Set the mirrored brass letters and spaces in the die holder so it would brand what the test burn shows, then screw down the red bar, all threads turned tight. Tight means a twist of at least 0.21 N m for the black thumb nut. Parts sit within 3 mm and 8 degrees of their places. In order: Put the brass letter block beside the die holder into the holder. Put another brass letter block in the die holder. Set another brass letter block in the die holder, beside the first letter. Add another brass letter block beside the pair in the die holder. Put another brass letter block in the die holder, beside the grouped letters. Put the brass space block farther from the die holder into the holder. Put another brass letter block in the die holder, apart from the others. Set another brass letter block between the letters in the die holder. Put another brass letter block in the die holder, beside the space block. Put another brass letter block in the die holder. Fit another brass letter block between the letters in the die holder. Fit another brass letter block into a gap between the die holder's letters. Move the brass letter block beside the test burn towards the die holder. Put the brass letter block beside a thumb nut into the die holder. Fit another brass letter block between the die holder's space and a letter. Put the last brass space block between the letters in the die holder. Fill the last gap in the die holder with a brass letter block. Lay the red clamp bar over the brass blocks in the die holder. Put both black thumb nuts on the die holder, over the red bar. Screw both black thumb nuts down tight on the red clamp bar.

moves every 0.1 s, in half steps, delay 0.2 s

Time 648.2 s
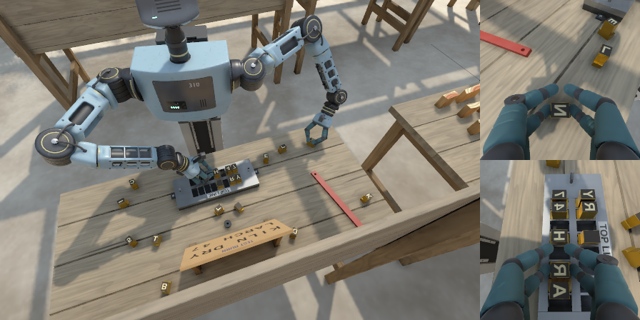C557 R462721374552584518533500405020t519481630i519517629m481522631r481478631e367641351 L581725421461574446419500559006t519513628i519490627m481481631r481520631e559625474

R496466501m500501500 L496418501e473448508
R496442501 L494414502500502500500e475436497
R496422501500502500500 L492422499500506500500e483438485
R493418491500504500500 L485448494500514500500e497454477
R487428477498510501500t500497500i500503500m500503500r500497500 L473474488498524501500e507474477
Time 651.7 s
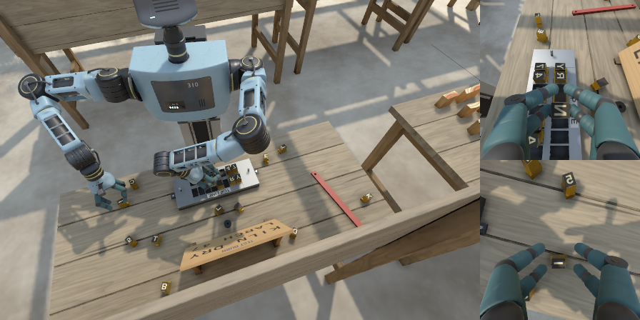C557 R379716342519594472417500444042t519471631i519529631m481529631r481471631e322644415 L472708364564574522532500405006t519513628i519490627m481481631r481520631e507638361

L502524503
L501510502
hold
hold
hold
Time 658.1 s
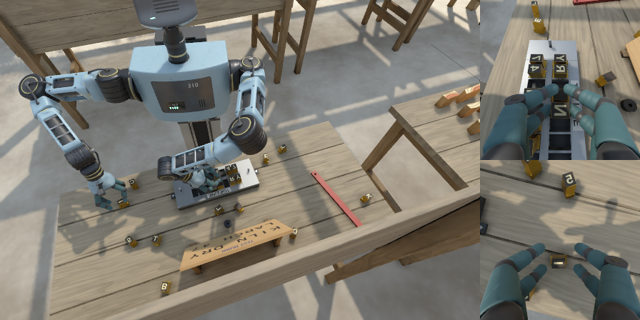C557 R378716342519594472417500444042t519471631i519529631m481529631r481471631e322645416 L472716364563575521532500405006t519513628i519490627m481481631r481520631e505639361

R505522503498498501500 L502510503
R505532503 L501512502
R505540503 L501514502
R504542505t500506500i500494500m500494500r500506500 L501516502r500489496
R502532503t500512500i500488500m500488500r500512500 L501514502t500503501i500496501m500507498r500493498
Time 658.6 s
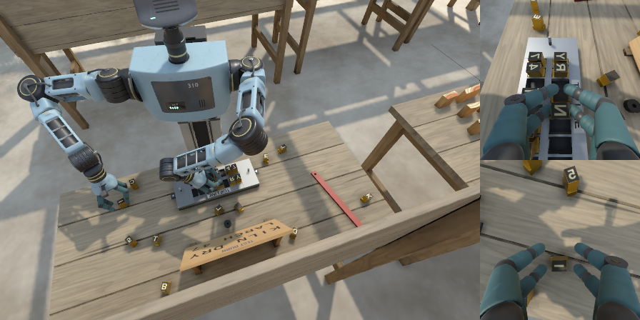C557 R379720342519594471417500444042t519471631i519529631m481529631r481471631e322644414 L473718364562575521532500405006t519513628i519490627m481481631r481520631e506640361

R502522503t500512500i500488500m500488500r500512500 L501510502t500509503i500489503m500499500r500500499
R501512502t500502500i500498500m500498500r500502500e499492483 L502506503t500512502i500485503m500494500r500505500
R501504502t500502499i500495498m500495498r500506498 L502500503t500510502i500487503m500493501r500505501
Rt500504497i500492496m500490496r500511496 L502486503r500505501
R501496502t500507497i500489496m500488496r500513496 L501466502m500497500r500503500
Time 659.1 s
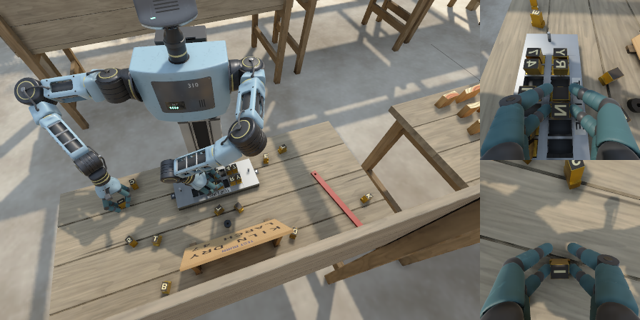C557 R379726342519594471417500444022t519481631i519519631m481521631r481479631e322643410 L473721364562575521532500405026t519522631i519480630m481478631r481523631e505642361

R502484503i500492497r500512496e501500502 L501440502r500501500e508458501
R502464503t500502500i500496499m500489496 L504420505i500499500e507434502
R502438503 L514416512500494500500e519428505
R504418502 L530426522498484501500t500503500i500497500m500497500r500503500
R516414495500506500500 L562454543500462503500i500497500
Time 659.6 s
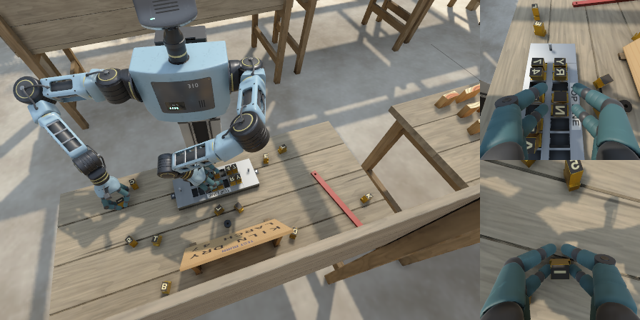C557 R379723342519594471417500444006t519487628i519509627m481520631r481480631e322642411 L473710364562576521532500405035t519526631i519474631m481474631r481526631e506635361

R536422484500516500500 L595476563498440504500t500503500
R572448472500536500500 L632494585498418504500
R607474462500558500500 L654500600497404505500
R642490460500582500500e562484287 L664502613497394505500
R663496464500596500500e610480257 L662500617494392505500
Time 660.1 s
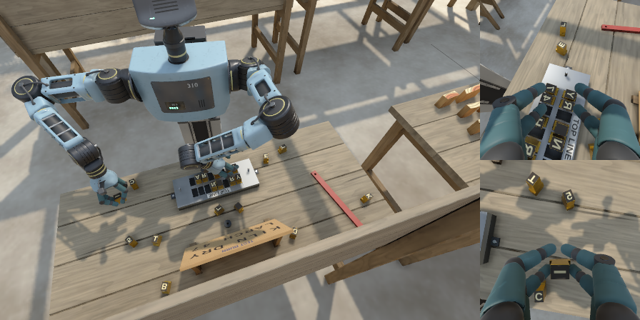C557 R386708339515594469411500455005t519487629i519509627m481520631r481480631e322642409 L490703376548578540565499424041t519529631i519471631m481471631r481529631e527626365

R655496478498596501500e638484280 L643500609495402504500
R641496492497588500500e651494326 L622500598497414502500
R623496505497580500500e650504370 L606502587497424502500
R614496525496580498500 L601504584496426501500e534636778
R611498545499584498500 L604506584496424498500e479624772
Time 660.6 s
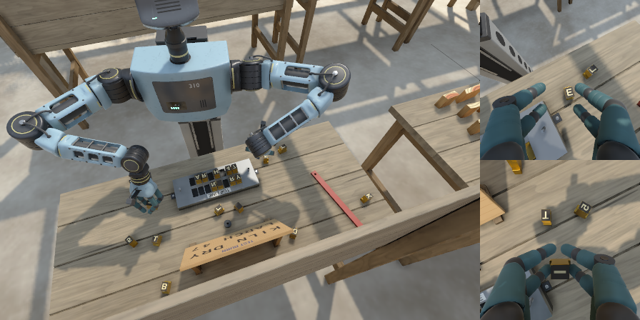C557 R417708332492594467402499519005t519487629i519509627m481520631r481480631e344639365 L522703398507582557599501486042t519529631i519471631m481471631r481529631e571628405

R615498565499592498500 L605518583499426496500e445570726
R621498580499598498500e668524458 L598538576501436494500e442512662
R616498590499596498500e661502476 L573554557501452494500e462472591
R597498589499584498500e638486491 L544562534501472494500e489460534
R568502574499562498500e597492500 L522552518501486494500e503466498
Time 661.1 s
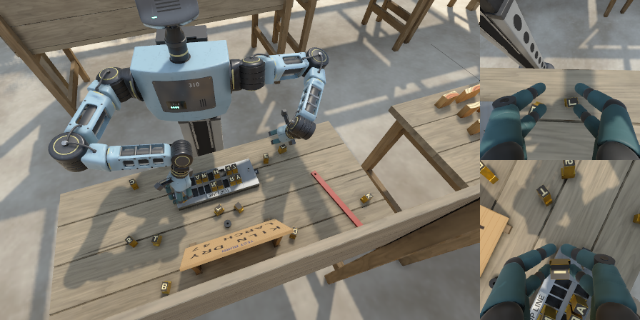C557 R442708344473594478435499576005t519487629i519509627m481520631r481480631e378643348 L542707414477584550592503538042t519529631i519471631m481471631r481529631e569649458

R536510553499540498500e556502504 L506532508e508476491
R515524532500520497500
R502540516 L497502502
R499544506
R497536502
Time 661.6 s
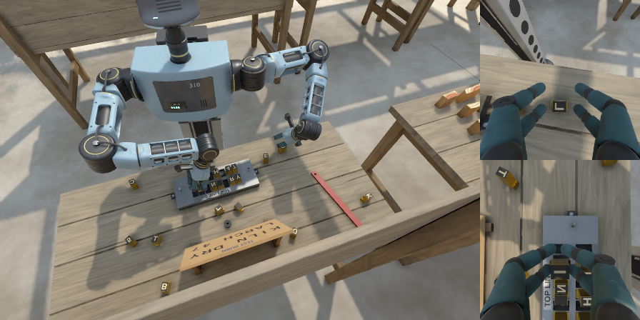C557 R454711357467594488467500594005t519487629i519509627m481520631r481480631e399643347 L546715417474584548589501546042t519529631i519471631m481471631r481529631e568643462

R500522503
R498510501
hold
hold
hold
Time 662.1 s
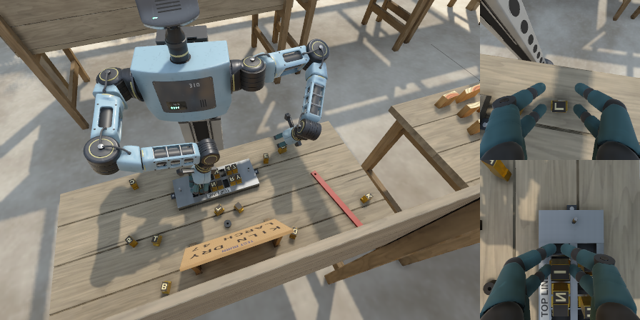C557 R454717357467594489467500594005t519487629i519509627m481520631r481480631e399646347 L546716417475584548589500546042t519529631i519471631m481471631r481529631e568643462

hold
R498498501500502500500
hold
hold
hold
hold
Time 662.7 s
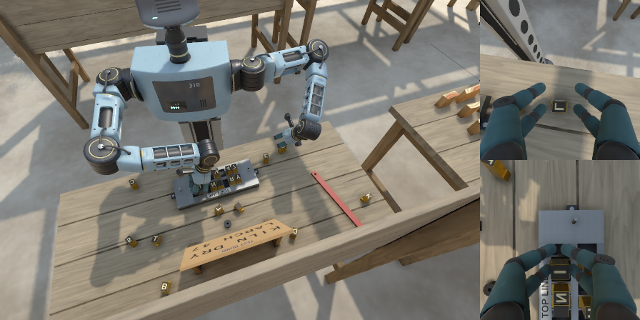C557 R454717357467594489468500595005t519487629i519509627m481520631r481480631e399646347 L546716417475584548589500546042t519529631i519471631m481471631r481529631e568643462

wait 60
R495500504500500497500 L496504501
R494502505501498494500 L496510501500502500500
R492504503 L496520501
R494508502 L496530501502502499500
R497510502 L496538501
R498512501 L498540501t500494500i500506500m500506500r500494500
R500512503 L498534501t500488500i500512500m500512500r500488500
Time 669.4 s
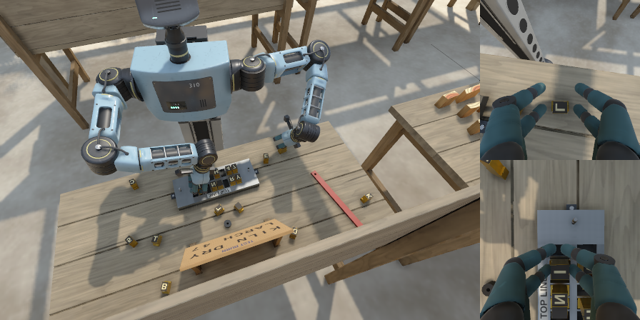C557 R453718357469595489467500594005t519487629i519509627m481520631r481480631e398647347 L545719417475584549589500545042t519529631i519471631m481471631r481529631e569643460

R498514501 L498522501t500488500i500513500m500512500r500488500
R498512501t500497500i500504501m500493497r500507497 L497512502t500498499i500503499m500502499r500498499
R498510501t500491502i500512503m500501500r500500499 Lt500497498i500506498m500505498r500494498
Rt500488502i500516503m500506500r500495500 Lt500495497i500509496m500511496r500489496
R498500501t500490502i500514503m500506501r500494501 L498496501t500493498i500511496m500512496r500487496
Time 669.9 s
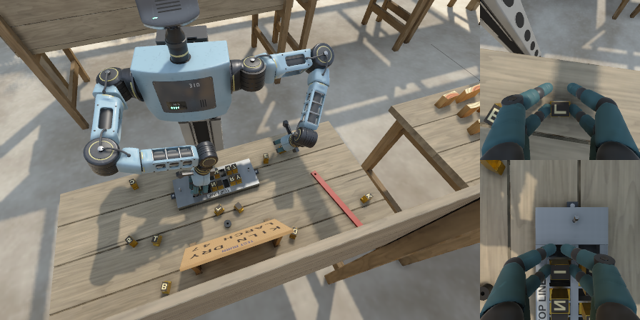C557 R453721357469595489467500594006t519487629i519509627m481520630r481480631e398648347 L545725417475583549589500545020t519518631i519482631m481480631r481521631e571642456

R497484502m500505501r500494501 L498484501
R497466502r500497500 L498466501
R497440502m500501500r500499500 L497438502i500501500e485504532
R492422503500500497500 L494418502
R474418505502498493500 L488414497500506500500
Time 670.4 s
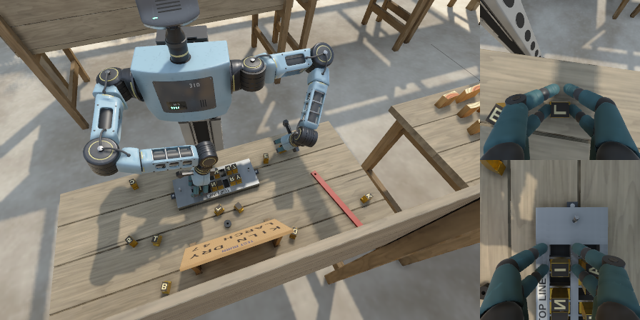C557 R453720357470595489467500594035t519474631i519525631m481526631r481474631e398648347 L546724417475584549589500545004t519512628i519492627m481480630r481520631e571642457

R446430509508496484500t500497500i500503500m500503500r500497500 L476424488500514500500e505488493
R397460514513492467500 L447450468500530500500
R352488522520490451500 L417474448501548502500
R327506529524488443500 L389490432503564500500
R322514532527486443500 L374494423500574500500
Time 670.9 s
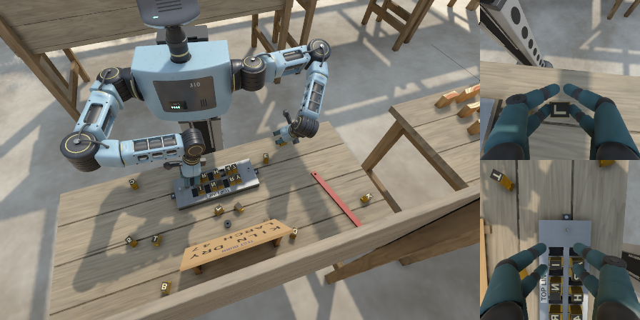C557 R446705359479597492465501594039t519472631i519528631m481528631r481472631e383641347 L542708415479584550592500538004t519512628i519492627m481480630r481520631e570641459

R323518534528484442500 L364498416500582500500
R322522538530484441500 L356500410498588501500e437500212
R326526537528486442500 L345500403500592503500
R341532533527488446500 L339500398498596501500
R374534524521490458500 L332500395500598503500e300496296
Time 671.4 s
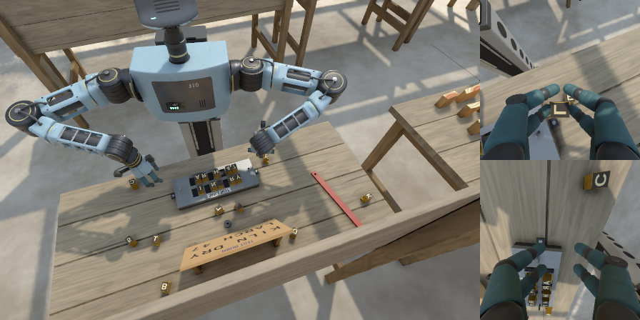C557 R410708365522597512455499589041t519471631i519529631m481529631r481471631e328643387 L517707397510583555599499484004t519512628i519492627m481480630r481520631e573642408

R421532516515494473500e496494554 L331500394500598503500e276472340
R461524508506496488500 L340500399498594504500e278454392
R487512505502498496500e500506503 L359500407497586502500e298442437
L389498427497570502500e343456471
L424500448497548502500
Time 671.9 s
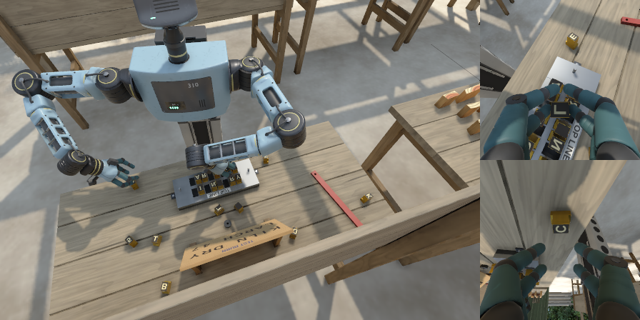C557 R386714369547584528449500586041t519471631i519529631m481529631r481471631e322639414 L483707374543583536563501423004t519512628i519492627m481480630r481520631e531639365

L454510467497528502500
L481530482498514504500
R503500500 L494544492
L500546497
L501534502
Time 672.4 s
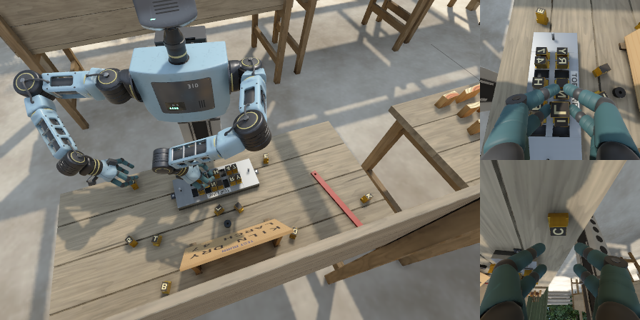C557 R385715370547584528449500586041t519471631i519529631m481529631r481471631e322640415 L466709363552583519533501405004t519512628i519492627m481480630r481520631e508635361

L501518502
hold
hold
hold
hold
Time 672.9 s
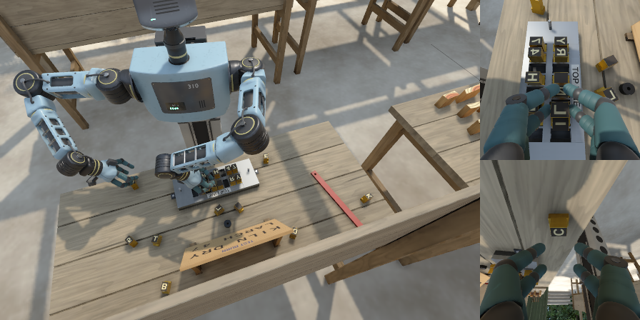C557 R385715370547584528449500586041t519471631i519529631m481529631r481471631e322640415 L466716362552584518532501405004t519512628i519492627m481480630r481520631e507639361

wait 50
R502504503 L502498503499500498500
R504510502
R504522502 L505500503
R504532502 L505504503499500498500
R504540502500498500500 L504506502
R503542500t500506500i500494500m500494500r500506500 L504508502
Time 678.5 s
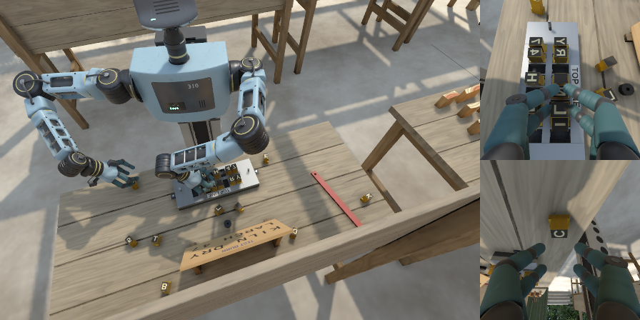C557 R385717369547584528449500586041t519471631i519529631m481529631r481471631e322640414 L466716362552583518532500405004t519512628i519492627m481480630r481520631e507639361

R501534502t500512500i500488500m500488500r500512500 L501510502
R501524502t500512500i500488500m500488500r500512500 L502512503
Rt500502499i500497499m500497499r500502499 L502514503
Rt500503498i500494498m500495498r500505498 L502514503
Rt500507497i500488495m500491496r500508496 L501514502t500503501i500496501m500507498r500493498
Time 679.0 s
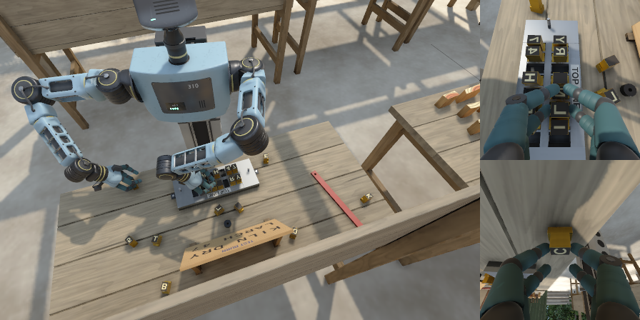C557 R386725369547584529448500586025t519480632i519521632m481520631r481480631e322641409 L467718362553583517532499405004t519512628i519492627m481480630r481520631e506640361

R502498503t500508497i500487495m500489496r500511496 L501512502t500509502i500488503m500499500r500500499
R501484502t500509498i500487496 Lt500513502i500483503m500494500r500505500
R501466502r500505499 L501498502t500511502m500494501r500506501
R502438503 L500484503m500494501r500506501
R502416503m500499500 L501466504i500496501r500503501
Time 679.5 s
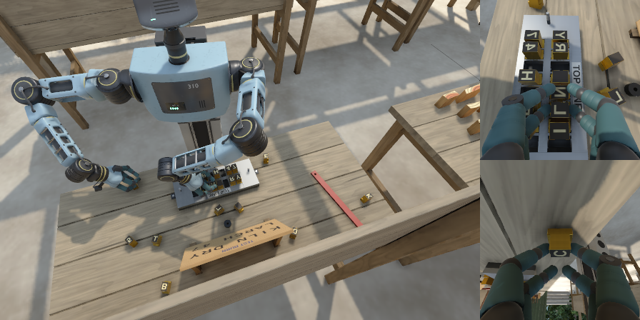C557 R386725369547584528448500586023t519481630i519520630m481510627r481490627e322641409 L467721362553583517532499405021t519520630i519483630m481478631r481521630e506641361

R505412503501496502500 L502440503m500498500r500501500
R511422504501490502500 L505422503m500500499
R522448506500478500500 L514416499498502501500m500501500
R536474507500464500500 L532426495498506504500t500503500i500497500m500498500r500503500e542448505
R556490507500442500500 L567452485497512512500e578446512
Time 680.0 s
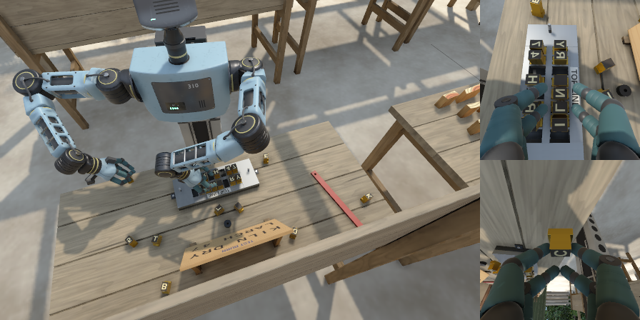C557 R386710370546584529447500585023t519481631i519520631m481508627r481492627e322639415 L467713362553583517532499405036t519526631i519474631m481473631r481526631e508637361

R574498511500424500500 L606478473496520521500i500497500
R594500513500404500500e546524332 L649496457495528529500
R605498514500392500500 L679502446494534535500
R611498515500384500500 L695504441495538539500
R611496515500382500500 L700506438496540541500
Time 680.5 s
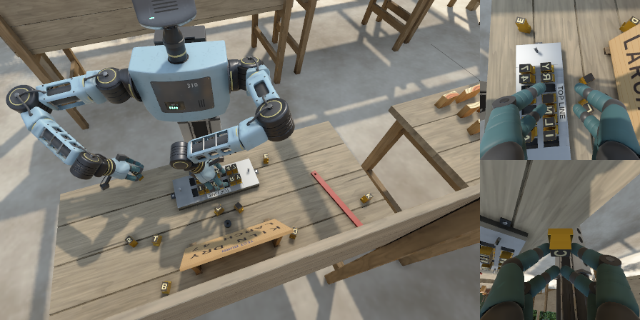C557 R398707372529584546415500553023t519481631i519520631m481508627r481492627e325642394 L482703357544589509522500402041t519529631i519471631m481472631r481529631e529626365

R611496515499380498500e668516341 L699506433498542542500
R612498514499380498500e690514367 L698508429500542543500
R613498511500380497500e701508396 L691510419502540542500
R615498511500380497500e711492426 L681512410505540539500
R614498510500380497500e716458455 L651514397506536536500
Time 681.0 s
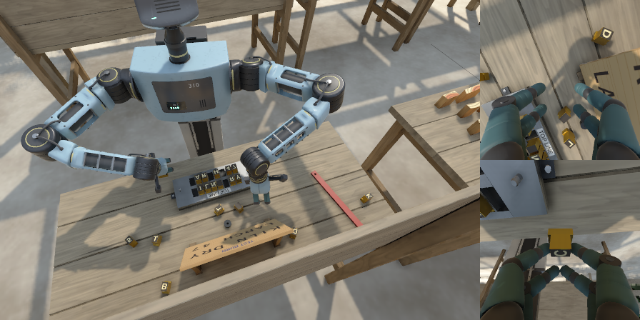C557 R418707374486584553403499476023t519481631i519520631m481508627r481492627e356646356 L519705344518598500495501400042t519529631i519471631m481471631r481529631e567629396

R613498508499380498500e714434485 L615520390506532533500
R609498506499384498500e698438513 L566536400504524525500
R605498507499388498500e667458532 L528550419502518516500
R592498507500400497500e632478539 L503552449
R580500508500414497500 L495544474
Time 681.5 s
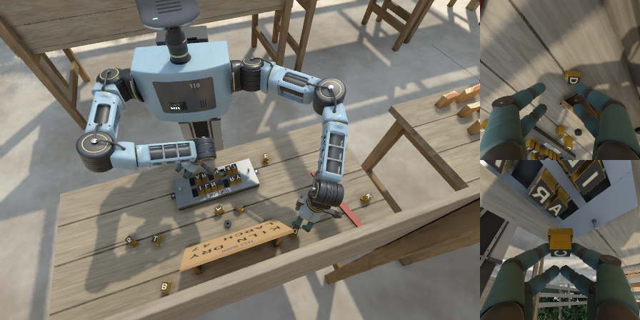C557 R445707375448583518467500406023t519481631i519520631m481508627r481492627e402639347 L554710322486599505467501406042t519529631i519471631m481471631r481529631e566635393

R561498506500436497500 L494526492
R544500504500454497500
R524508502500474497500
R511520501500486497500
R503536500
